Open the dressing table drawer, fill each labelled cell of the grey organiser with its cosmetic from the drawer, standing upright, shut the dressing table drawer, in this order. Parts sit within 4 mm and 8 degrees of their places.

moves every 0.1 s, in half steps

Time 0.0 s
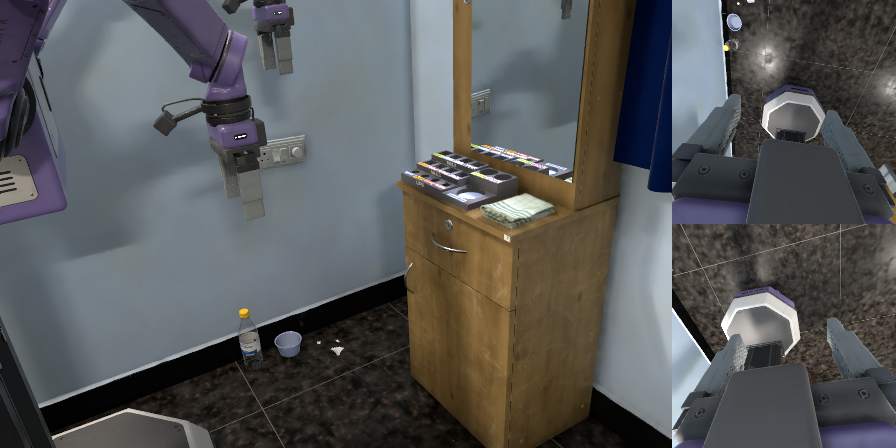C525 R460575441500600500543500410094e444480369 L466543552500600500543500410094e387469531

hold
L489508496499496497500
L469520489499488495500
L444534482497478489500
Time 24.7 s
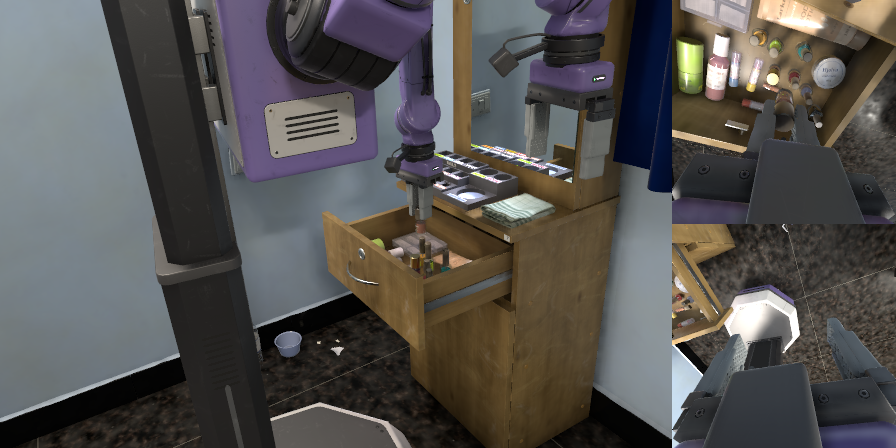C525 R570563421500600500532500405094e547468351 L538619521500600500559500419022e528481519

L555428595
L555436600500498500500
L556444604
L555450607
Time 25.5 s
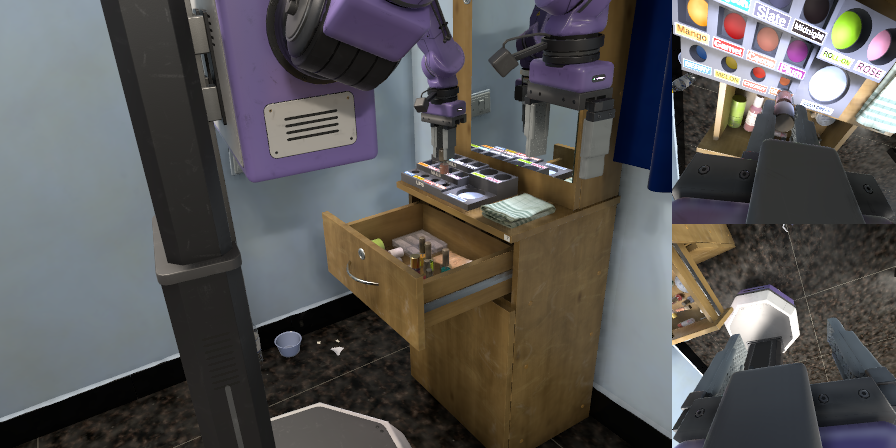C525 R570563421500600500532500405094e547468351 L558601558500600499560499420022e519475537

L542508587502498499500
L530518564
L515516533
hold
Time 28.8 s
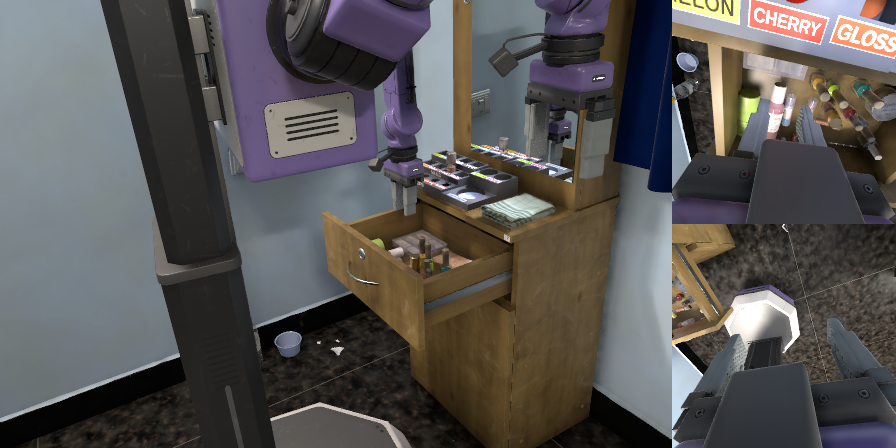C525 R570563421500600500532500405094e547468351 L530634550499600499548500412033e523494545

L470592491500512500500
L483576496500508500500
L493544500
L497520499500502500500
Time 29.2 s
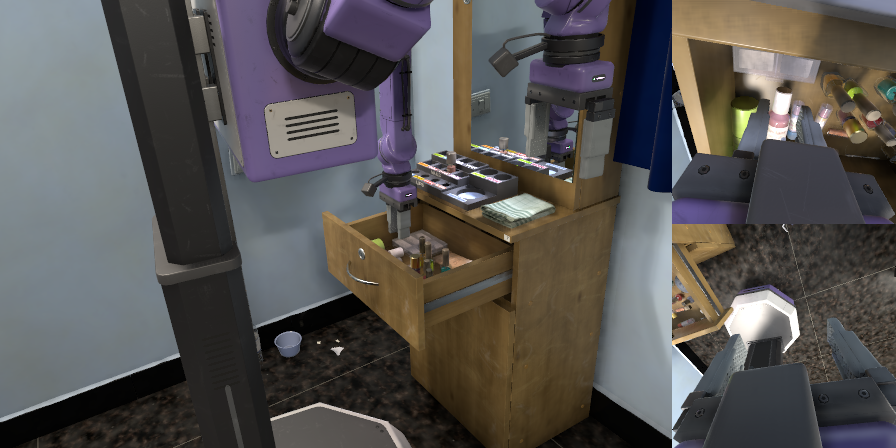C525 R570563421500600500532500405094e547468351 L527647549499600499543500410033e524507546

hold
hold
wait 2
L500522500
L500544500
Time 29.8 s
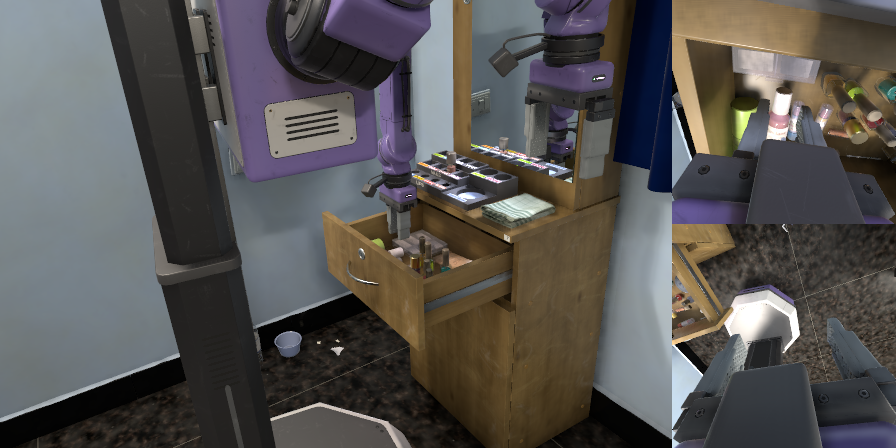C525 R570563421500600500532500405094e547468351 L527647549499600500543500410033e524509546

L498562501
L499562503
L500554500
L499540498
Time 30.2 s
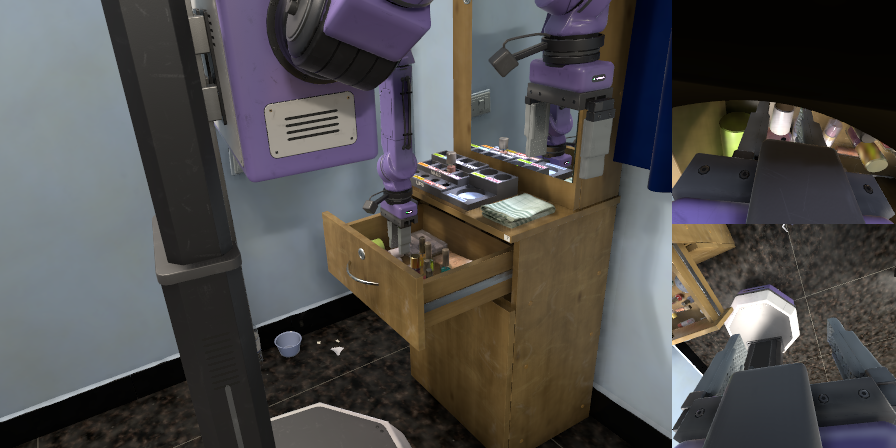C525 R570563421500600500532500405094e547468351 L527658549498600499543500410033e524519546

L499522498
hold
hold
L500500500499502498467
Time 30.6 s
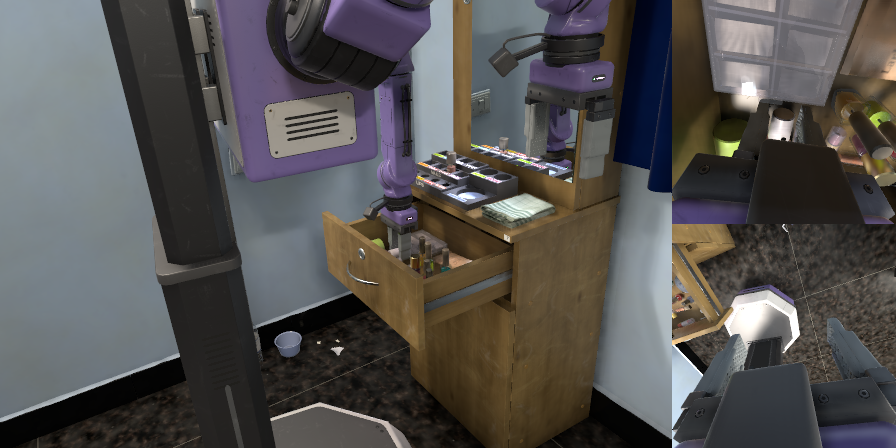C525 R570563421500600500532500405094e547468351 L527661549499600500543500410033e523522546

hold
hold
hold
hold
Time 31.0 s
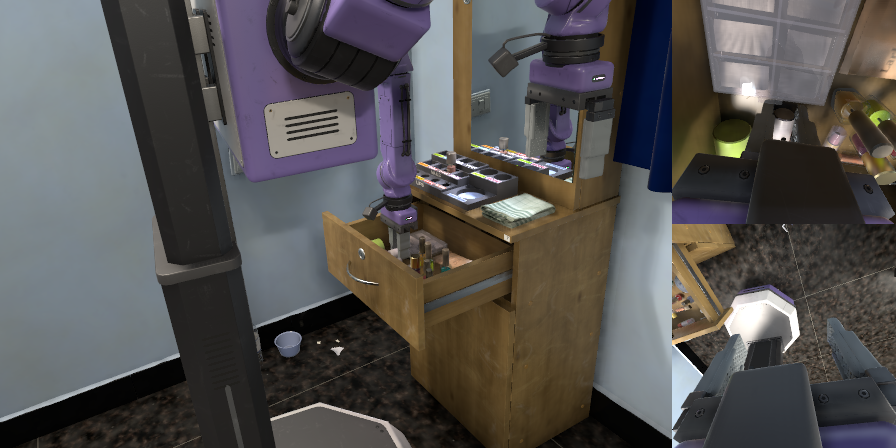C525 R570563421500600500532500405094e547468351 L527661549499600499542499409024e523522547

hold
L503476501503500493500
L506448501506502484500
L510418501509504473500
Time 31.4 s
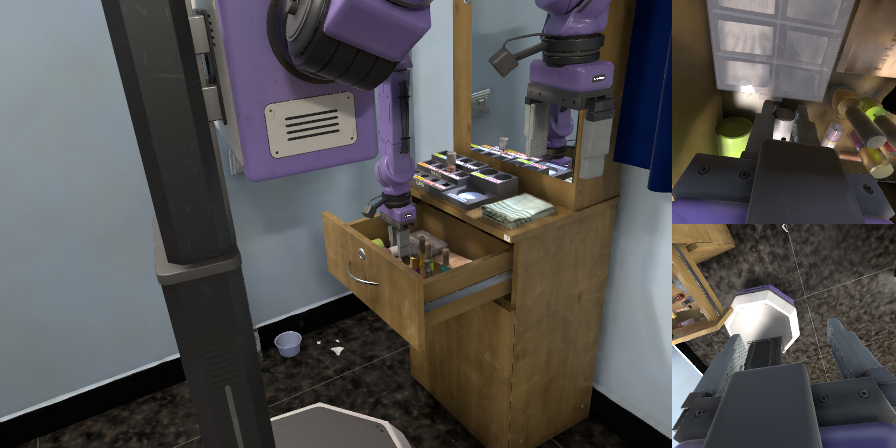C525 R570563421500600500532500405094e547468351 L528658549503600501542499409024e523519547

L513402498510506465500
L518392495512506459500
L522390493514508455500
L528390491514508455500
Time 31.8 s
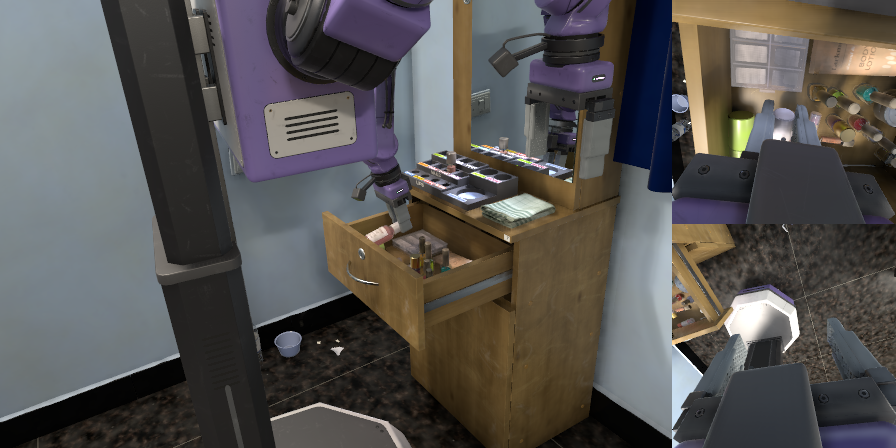C525 R570563421500600500532500405094e547468352 L530639549526596507538496408024e520503552

L532390491513508454500
L538390489513506454500
L543390489513506454500
L551394486513508454500
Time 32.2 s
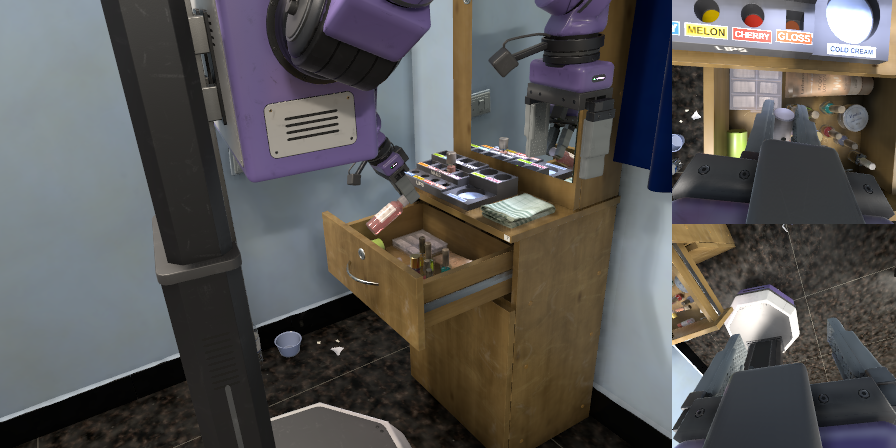C525 R570563421500600500532500405094e547468352 L536620547552584513533494406024e515491553

L556396487514508455500
L566400488514508455500
L573404488513508454500
L583410491514508452500
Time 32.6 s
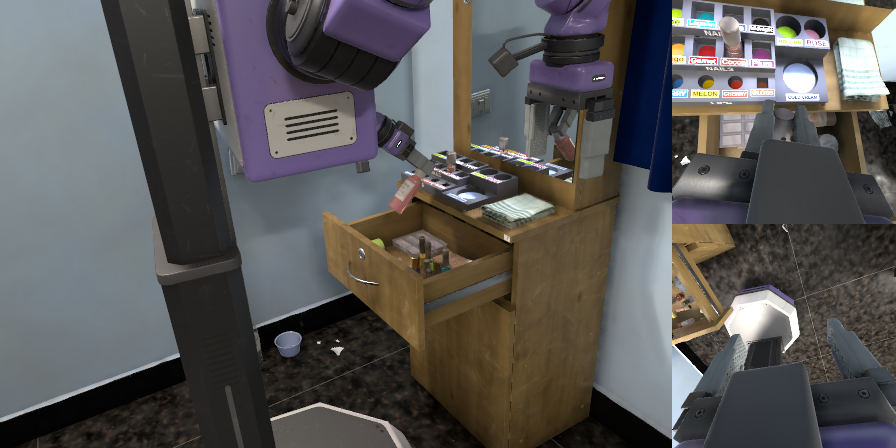C525 R570563421500600500532500405094e547468352 L547602545574566516527494404024e513483552

L588418493514508452500
L596426497513506454500
L599434498513506454500
L604444502513508454500
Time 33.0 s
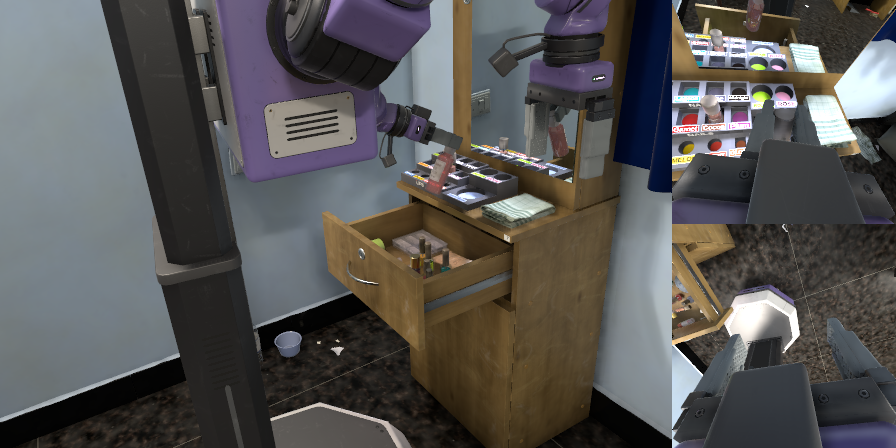C525 R570563421500600500532500405094e547468351 L564588544590541517521495402024e514483550

L606454505514508455500
L606466510514508455500
L601476513512506456500
L584490512510506465500
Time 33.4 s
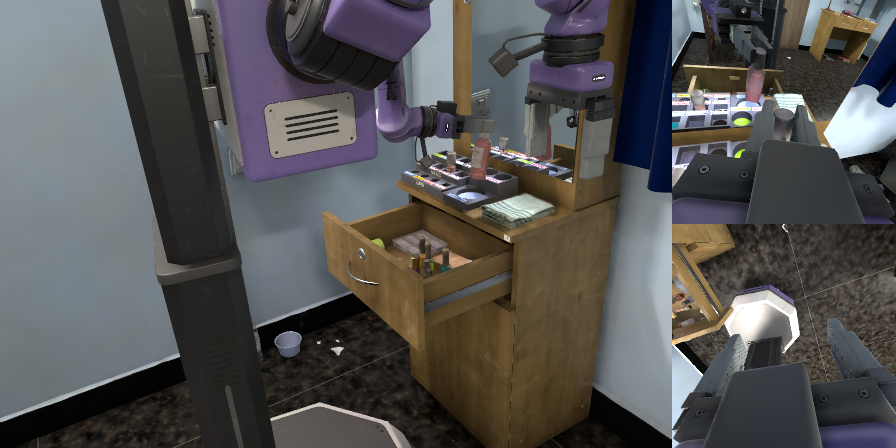C525 R570563421500600500532500405094e547468351 L582581545598513515516498401024e519491548

L563500509509504473500
L535504506505502485500
hold
hold
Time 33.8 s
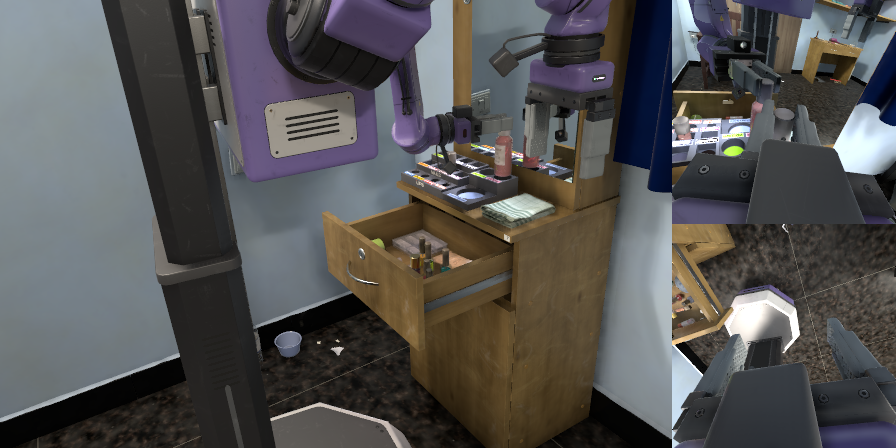C525 R571563421500600500532500405094e547468351 L591581547599500514514500401024e522498547

hold
hold
hold
L500504500
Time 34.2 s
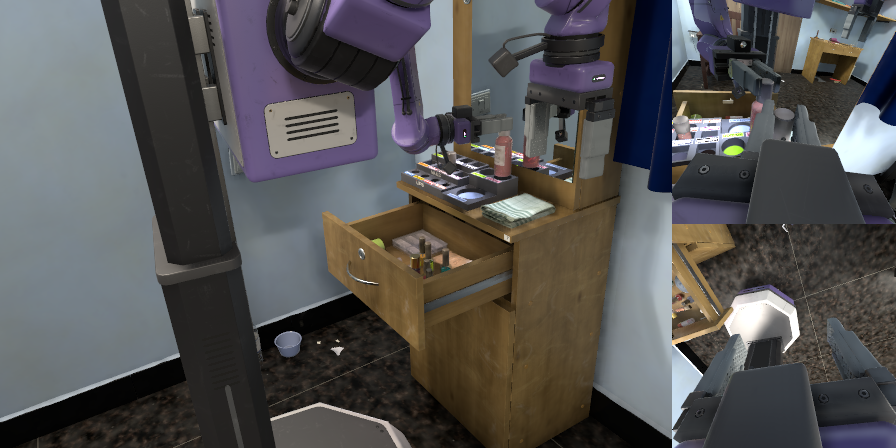C525 R570563421500600500532500405094e547468351 L591581547599501514514500401024e522498547

L500506500
L500510500
L500512500
L500514500
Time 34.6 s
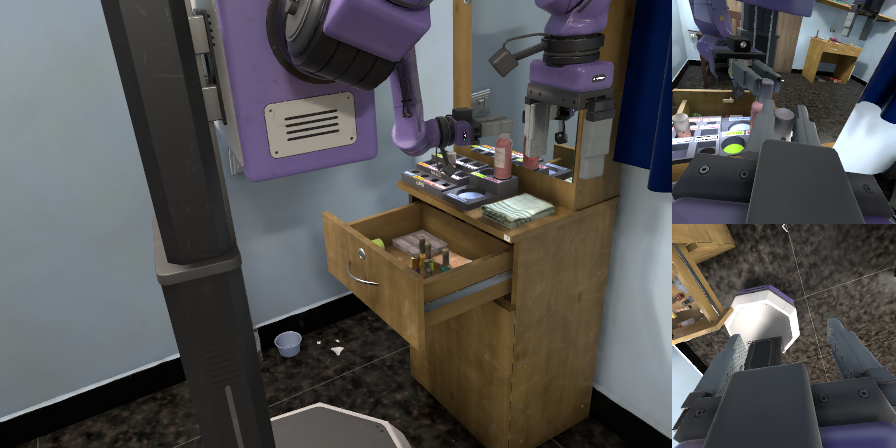C525 R570563421500600500532500405094e547468351 L591583547599501514514500401024e523500547

L500514500
L500514500
L500512500
L500512500
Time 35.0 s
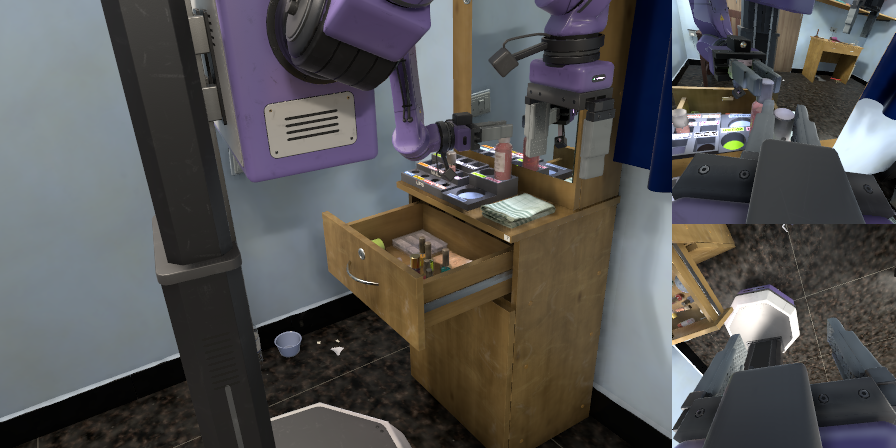C525 R570563421500600500532500405094e547468351 L591585547599501514514500401024e523502547

L500512500
L500514500
L500512500500500500511
L500510500
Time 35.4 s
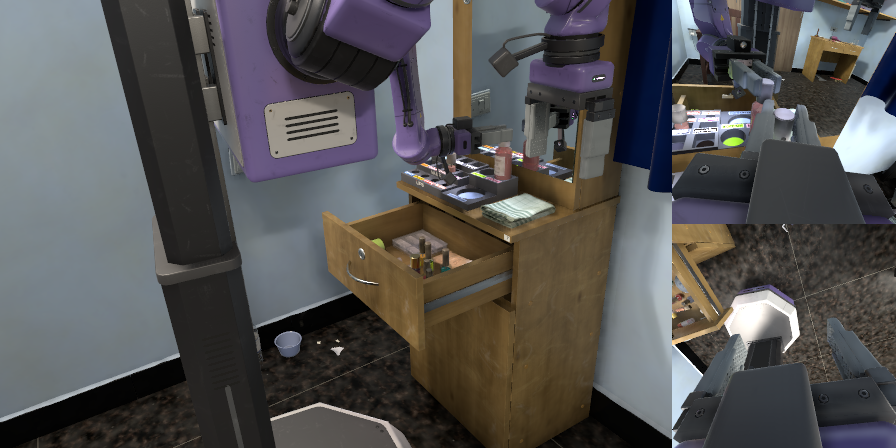C525 R570563421500600500532500405094e547468351 L591588547599501514514500401028e524505546

hold
hold
hold
hold
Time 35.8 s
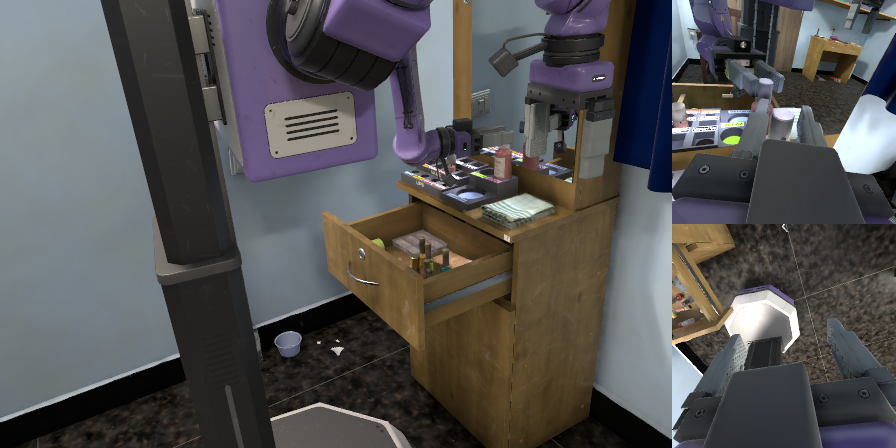C525 R570563421500600500532500405094e547468351 L591589547599501514514500401035e524505546

L497474499498500501500
L493448497
L481428489497498507500
L465432480495496515489
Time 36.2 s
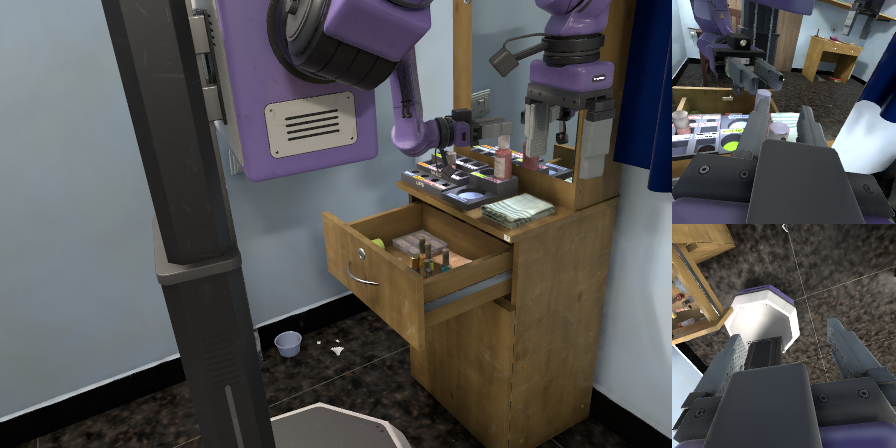C525 R570563421500600500532500405094e547468352 L590582546599502514514499401035e522498547

L448460467494494523500
L438496459491492530500
L429534453490490535500
L429558453488490541500
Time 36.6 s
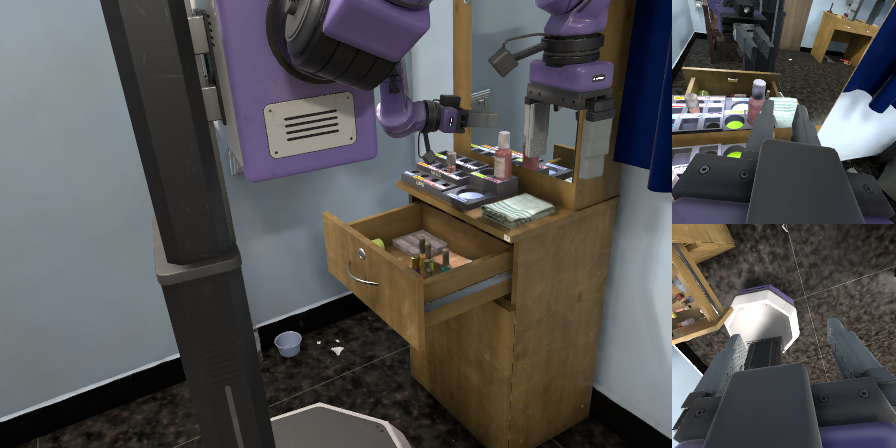C525 R570563421500600500532500405094e547468352 L580578540596519518519497402024e518486546

L430576455487490542500e501506502
L434584457487490542500e507518503
L438590459487488542500e511530502
L441594460488488544500e514534500
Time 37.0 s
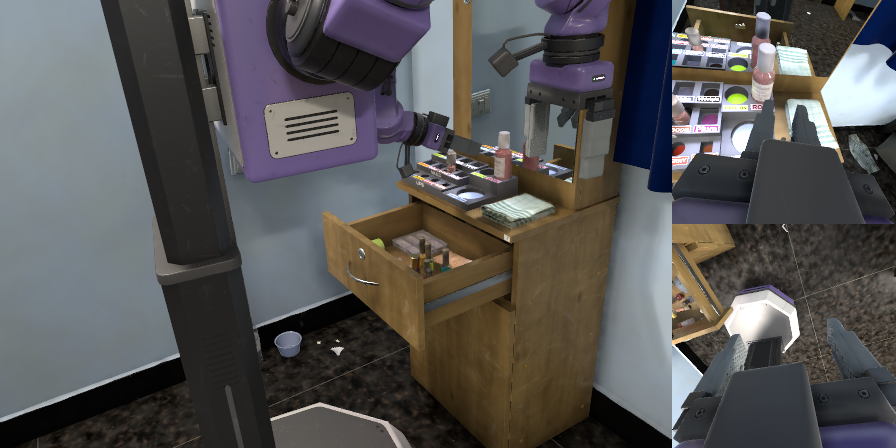C525 R570563421500600500532500405094e547468351 L567592532587545522527495404024e520488546

L446598461488488544500
L448600464488490544500
L453602468487490542500
L457602471487490542500
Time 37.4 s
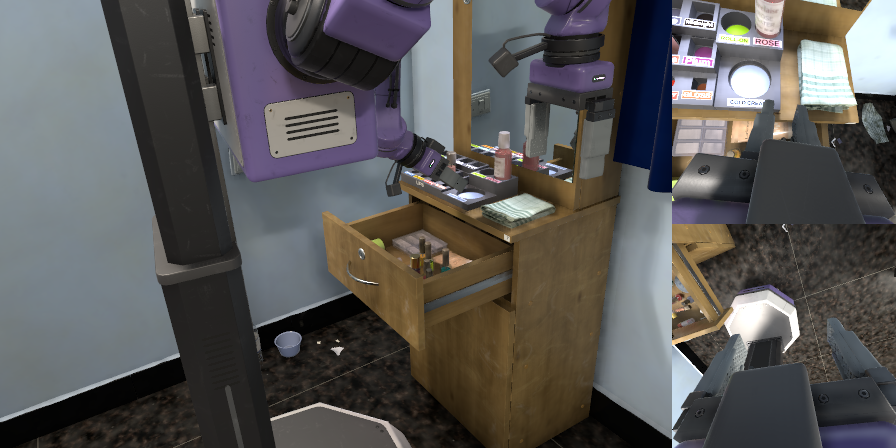C525 R570563421500600500532500405094e547468351 L558610525570567523534496406024e523496546

L464604474487488542500
L470604479487488542500
L479592485489490538500e506554498
L485574491491492530500e503544501
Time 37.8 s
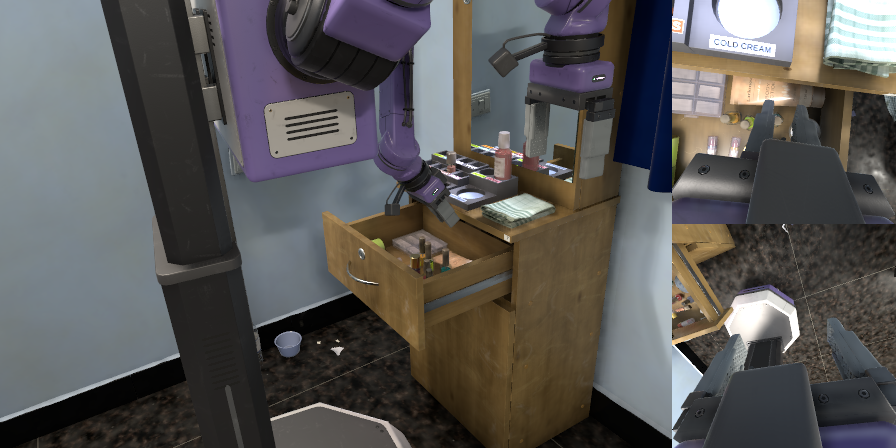C525 R570563421500600500532500405094e547468351 L553629521550584522542499409024e525506545

L492544495493496519500e501522502
Le500510500
hold
hold
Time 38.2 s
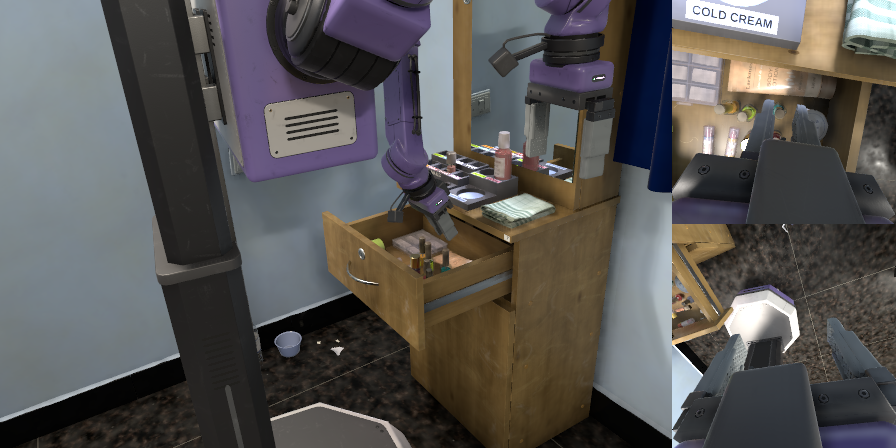C525 R570563421500600500532500405094e547468351 L552635521542588520544499410024e525510545

hold
L498522501
L497546502
L497564502503500501500
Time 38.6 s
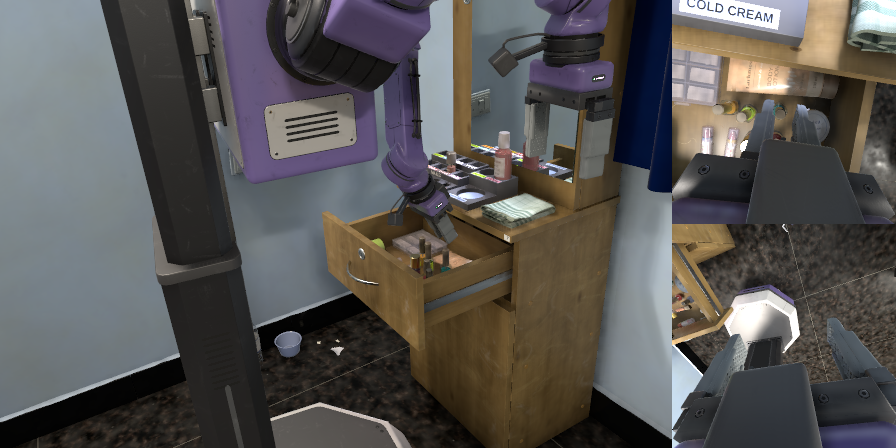C525 R570563421500600500532500405094e547468351 L551638521542588520544499410024e525513544

L498564501
L500552500
L500538500
L499522498
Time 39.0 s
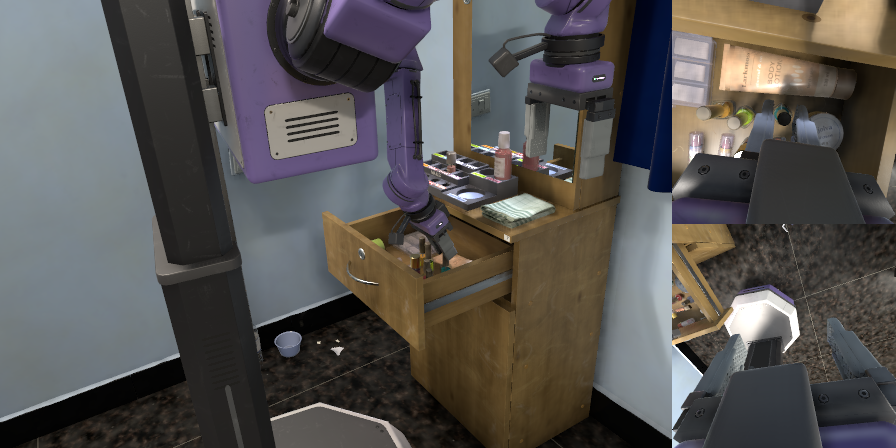C525 R570563421500600500532500405094e547468351 L551648521542588521544501410024e526522542

hold
hold
L500500500500498500476
hold
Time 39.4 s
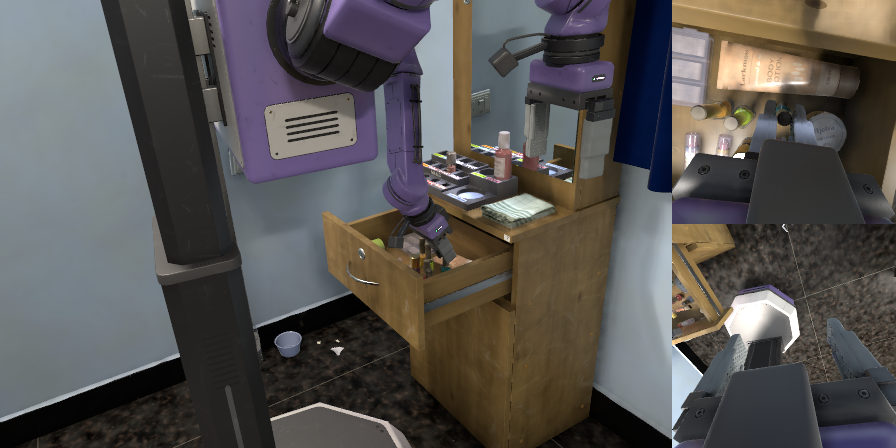C525 R570563421500600500532500405094e547468351 L551649521542588521544501410014e526523542

hold
hold
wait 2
L500476500499508498500
L503448501499514498500
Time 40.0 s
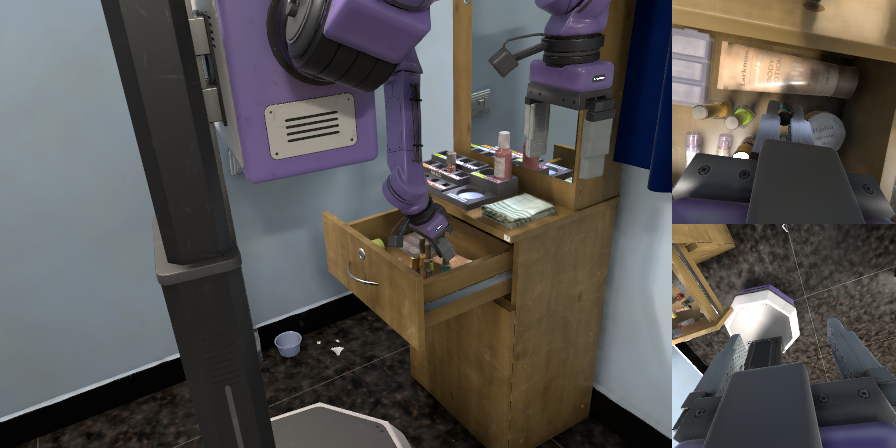C525 R570563421500600500532500405094e547468351 L551647521543588520542500409014e526522542

L505414504500524500500
L506392506500530500500e484390530
L509378513500534500500e471374533
L513374520500534500500e456370536
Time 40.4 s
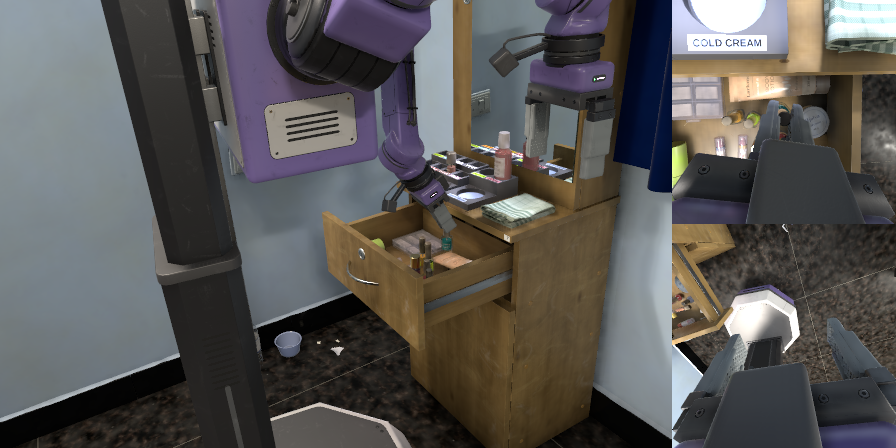C525 R570563421500600500532500405094e547468351 L552628522546588512525500403014e524505547

L518376531500536500500
L522378541500536500500
L525384553500536500500
L530392564500536500500
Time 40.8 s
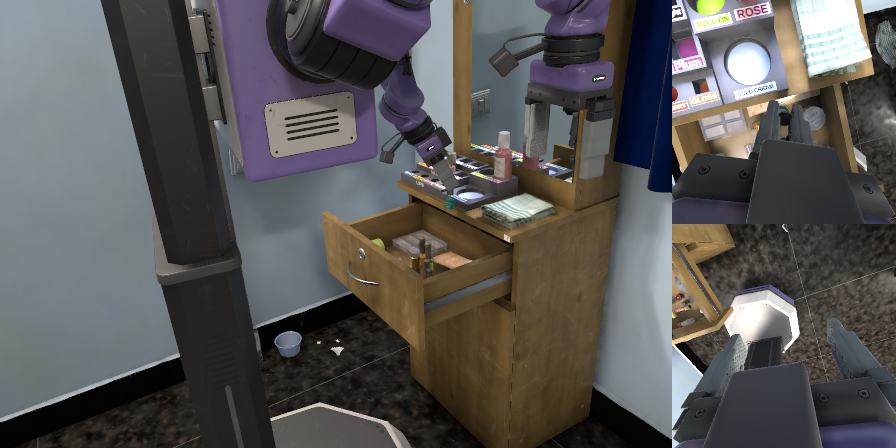C525 R570563421500600500532500405094e547468352 L556607530547588501503500400014e512482552

L534404578500536500500
L537416590500536500500
L539430601500534500500
L538444609500534500500
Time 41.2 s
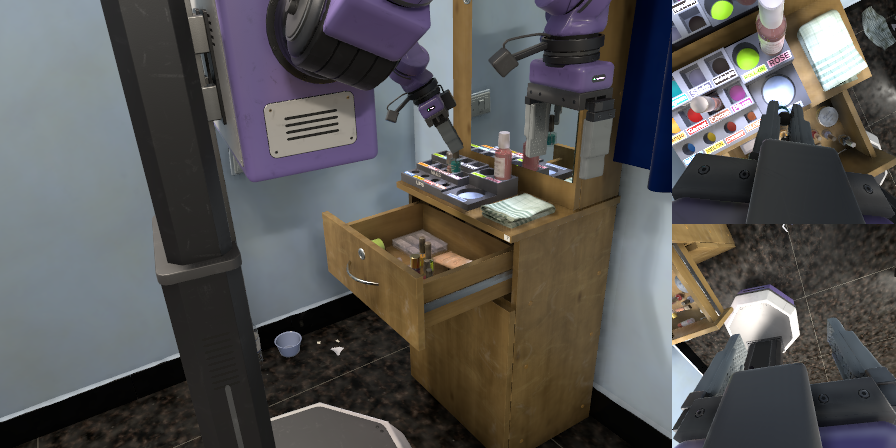C525 R570563421500600500532500405094e547468351 L563592546546588490481499402014e498471556

L536458615500534500500
L533470620502532499500
L529484625502524499500
L524498625500516500500
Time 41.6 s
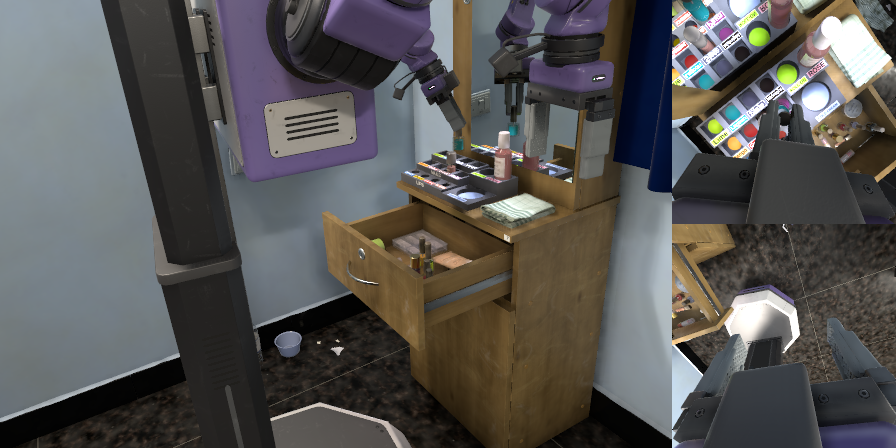C525 R570563421500600500532500405094e547468351 L568587567544588482464500407014e489476565

L521516620
L515534607
L508548578
L502550547
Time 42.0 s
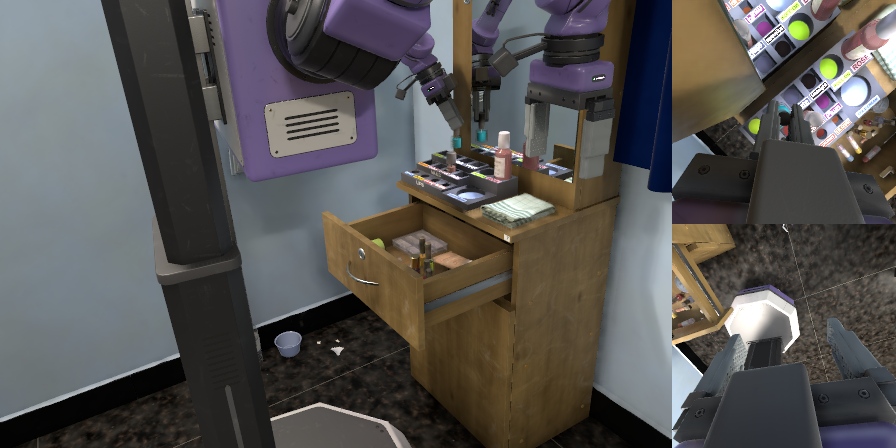C525 R570563421500600500532500405094e547468351 L571593585543588481461499408014e488488571

L500536519
hold
hold
hold
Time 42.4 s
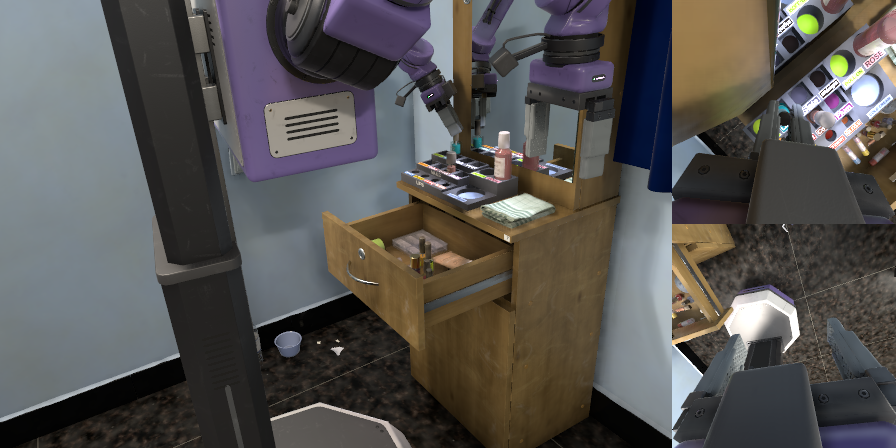C525 R570563421500600500532500405094e547468351 L571596586544588481462499408014e489492572

hold
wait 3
L501500497
hold
hold
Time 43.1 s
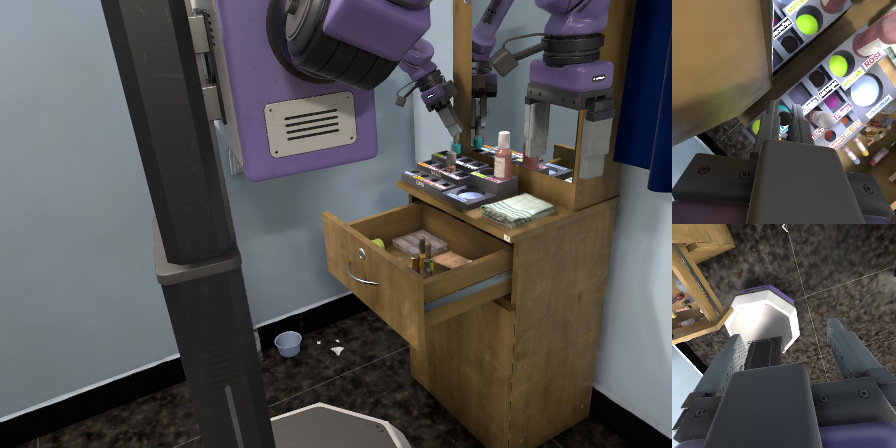C525 R570563421500600500532500405094e547468352 L571596586544588481462499408014e489492572

L500498500
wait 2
L500500500
L500502500
L500506500503500501500
L498510501
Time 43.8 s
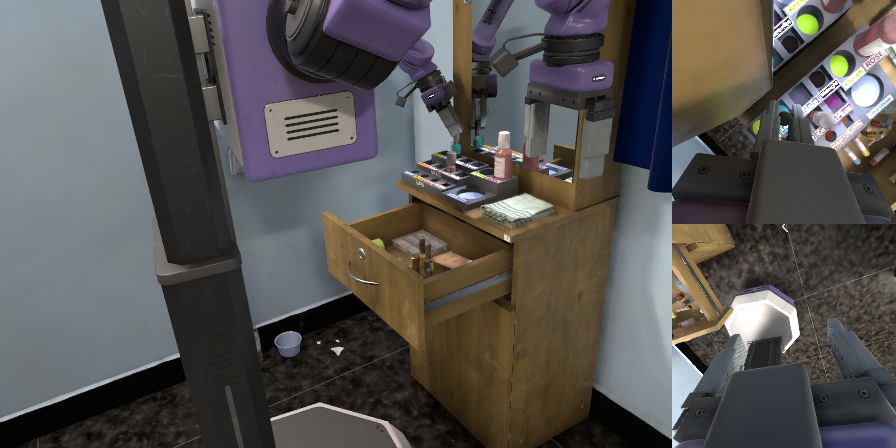C525 R570563421500600500532500405094e547468352 L571597586543588482462500408014e490492571

L498514501
L498514501
L500514500
L500512500
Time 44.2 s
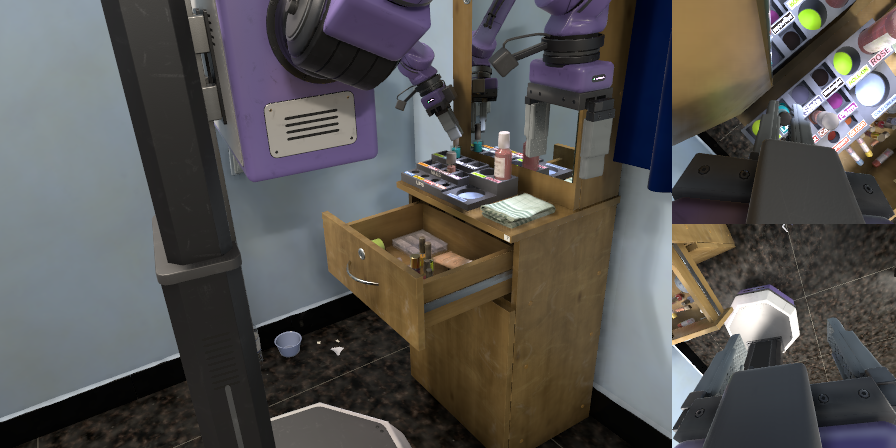C525 R570563421500600500532500405094e547468352 L571600586543588482462500408014e490494572

L500512500
L500512500
L500512500500498500510
L500510500
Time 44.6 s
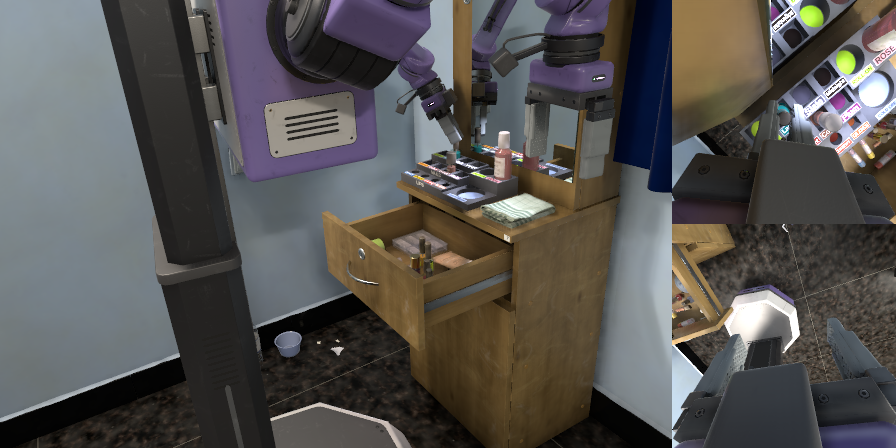C525 R570563421500600500532500405094e547468351 L571602586543588483462500407024e491495572

L500506500500500500500
hold
hold
hold
L490476499
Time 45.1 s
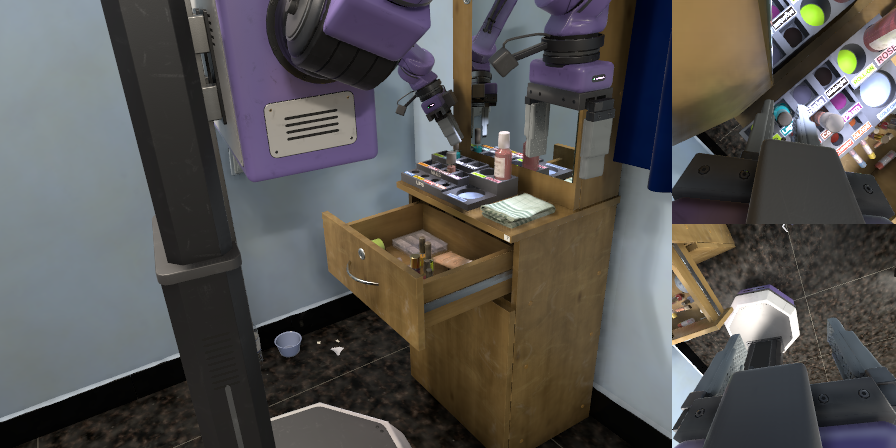C525 R570563421500600500532500405094e547468352 L571602586543588482462500408024e491496572

L479454501e475458497
L467440493e462442496
L458446480500500500509e461442495
L453474454e465452494
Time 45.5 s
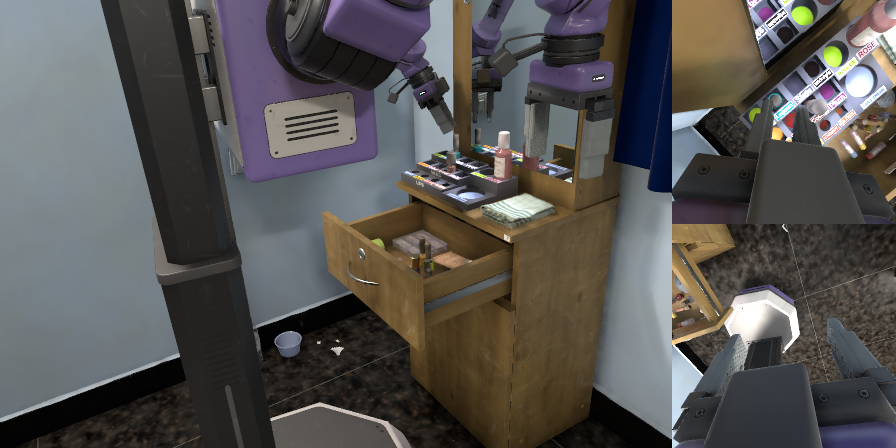C525 R570563421500600500532500405094e547468351 L565593584544588483462501407033e486488571

L452506433
L452540415499500503500
L456556407502498506500
L457568404502496511500
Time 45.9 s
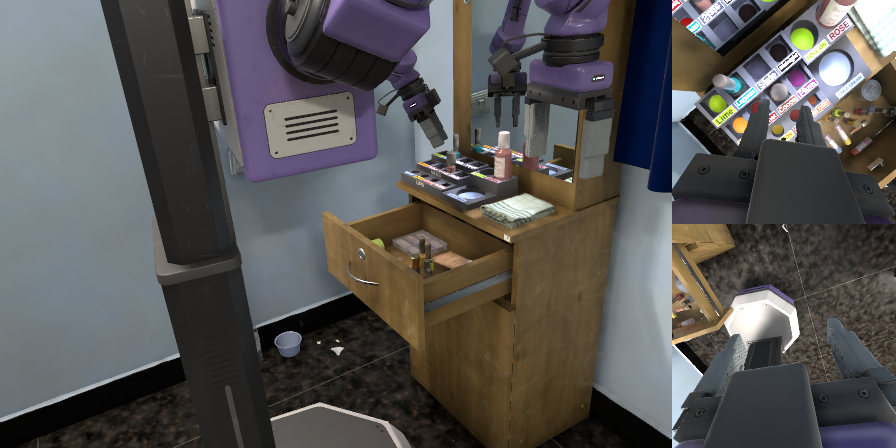C525 R570563421500600500532500405094e547468351 L557599570542589484463500407033e483483570

L457572404504492514500
L456574402505492518500
L457574404505490518500
L454572404506492520500
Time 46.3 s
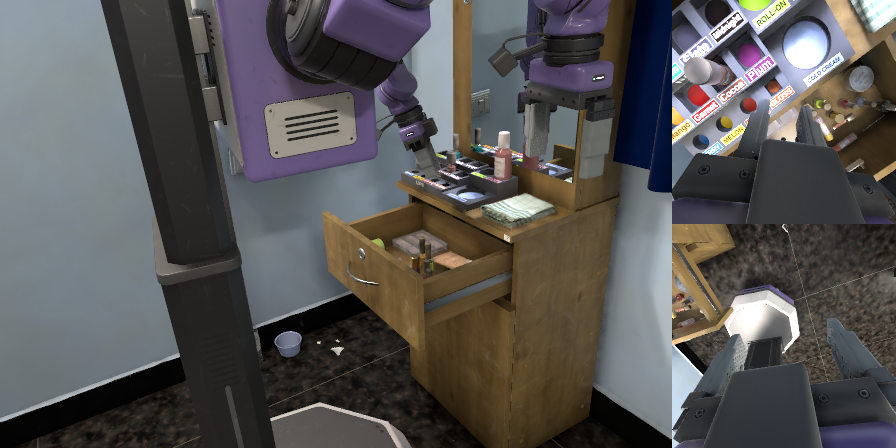C525 R570563421500600500532500405094e547468352 L549613553533594488468500405033e497483565

L454572404506490517500
L452570405506492517500
L452570405506492517500
L452570407504494514500
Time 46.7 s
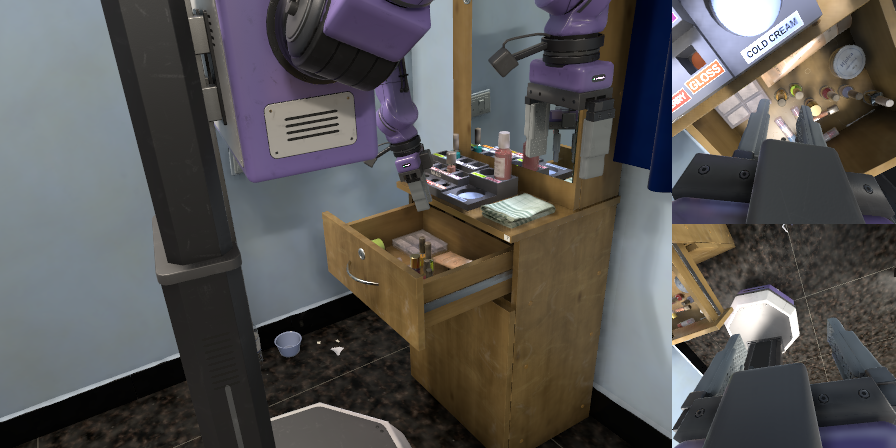C525 R570563421500600500532500405094e547468352 L541625536524597494473500404033e514489553

L454570411502496511500
L460566428e541566471
L471556448e525562484
L484536472500500500500e511542495
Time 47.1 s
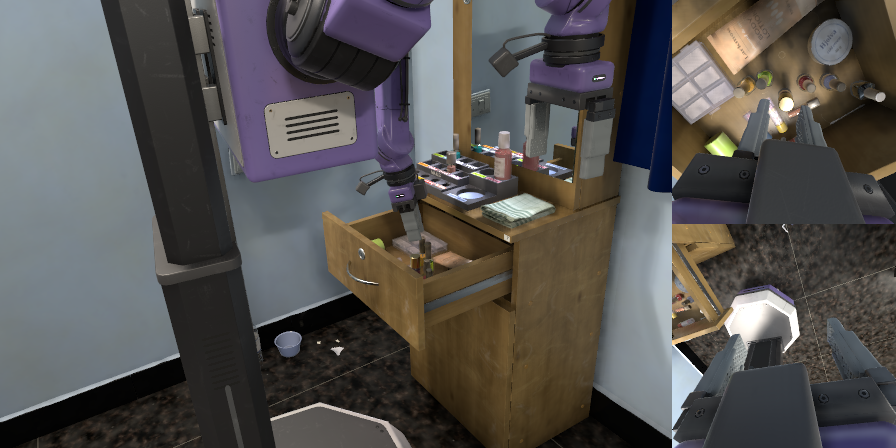C525 R570563421500600500532500405094e547468351 L534637523520598495474500403033e523500546

L494518487e504518499
hold
L500500500
hold
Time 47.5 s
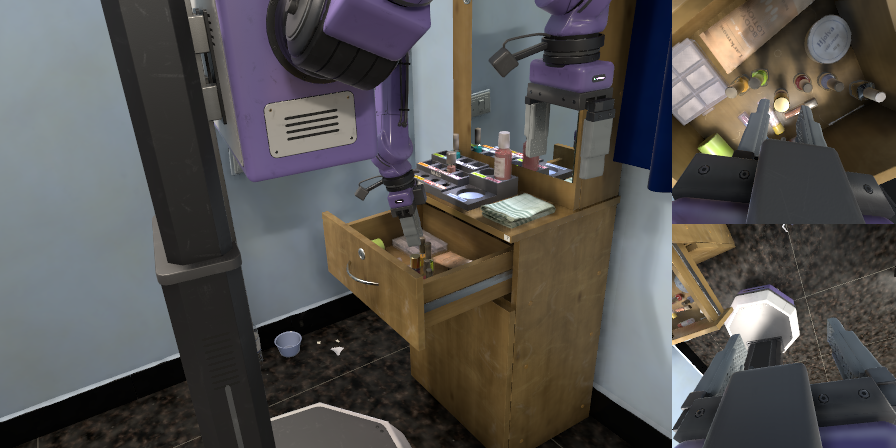C525 R570563421500600500532500405094e547468352 L534638522520598495474500403033e524503546

hold
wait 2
L499500503
hold
hold
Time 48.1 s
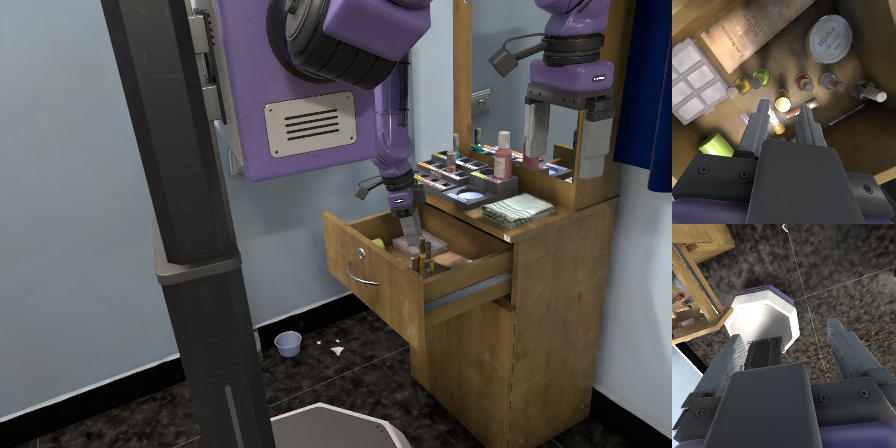C525 R570563421500600500532500405094e547468352 L534638523520598495474500403033e524503546

hold
L499522498
L497544499
L497562499
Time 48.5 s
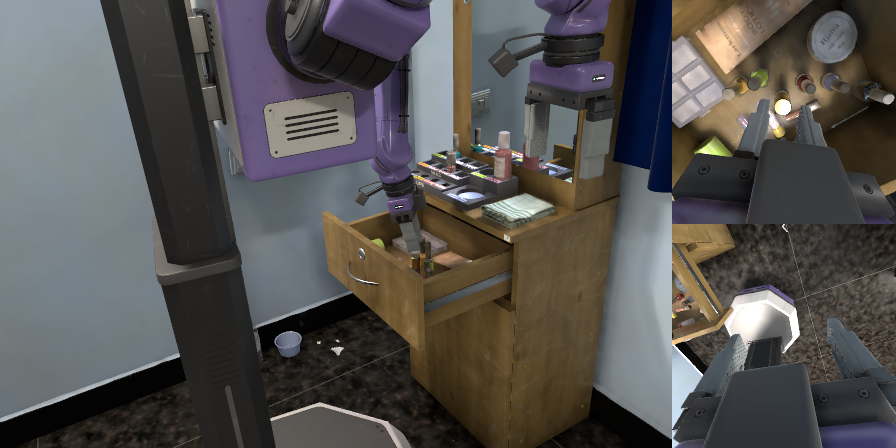C525 R570563421500600500532500405094e547468352 L534643523520598495474500403033e524506546

L498564501
L500554500
L499540498
L500522500
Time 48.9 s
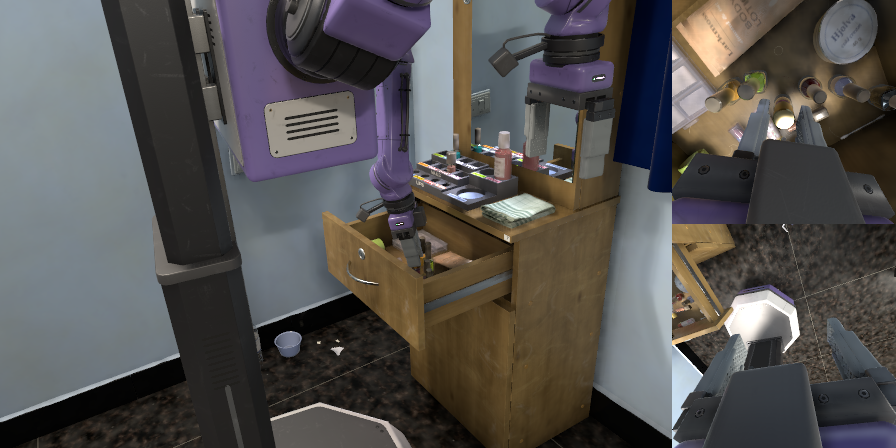C525 R570563421500600500532500405094e547468351 L534652523520598495474500403033e524516546

hold
hold
L500498500500498500467
hold
